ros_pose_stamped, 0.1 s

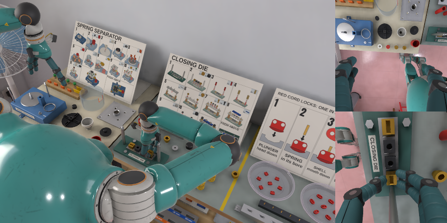R 384 -62 847, 2 1 -100, 100 -1 2, 15, tips 0 -16 145, 12 17 147, -12 17 147. L 309 321 1128, 0 0 -100, 0 -100 0, 126, tips 0 75 145, 12 -74 147, -12 -74 147. Base. Camera -233 -458 1794, 63 33 -70, 49 -87 3
right_pose: {position: {x: 0.3840, y: -0.0619, z: 0.8470}, orientation: {x: 0.710, y: 0.704, z: 0.012, w: 0.005}}
right_gripper: {position: 0.0152}
right_thumb: {thumb_x: 0.0000, thumb_y: -0.0157, thumb_z: 0.1454}
right_index: {index_x: 0.0115, index_y: 0.0165, index_z: 0.1467}
right_middle: {middle_x: -0.0115, middle_y: 0.0166, middle_z: 0.1467}
left_pose: {position: {x: 0.3092, y: 0.3205, z: 1.1279}, orientation: {x: 1.000, y: 0.000, z: 0.002, w: 0.001}}
left_gripper: {position: 0.1261}
left_thumb: {thumb_x: 0.0000, thumb_y: 0.0751, thumb_z: 0.1454}
left_index: {index_x: 0.0115, index_y: -0.0740, index_z: 0.1466}
left_middle: {middle_x: -0.0115, middle_y: -0.0740, middle_z: 0.1466}
base: {forward: 0.0000, left: 0.0000, turn_left: 0.000}

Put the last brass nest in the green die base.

right_pose: {position: {x: 0.3840, y: -0.0618, z: 0.8400}, orientation: {x: 0.711, y: 0.703, z: 0.014, w: 0.006}}
right_gripper: {position: 0.0006}
right_thumb: {thumb_x: 0.0000, thumb_y: -0.0053, thumb_z: 0.1412}
right_index: {index_x: 0.0115, index_y: 0.0077, index_z: 0.1439}
right_middle: {middle_x: -0.0115, middle_y: 0.0077, middle_z: 0.1438}
left_pose: {position: {x: 0.3091, y: 0.3205, z: 1.1279}, orientation: {x: 1.000, y: 0.000, z: 0.002, w: 0.001}}
base: {forward: -0.0001, left: -0.0002, turn_left: 0.000}
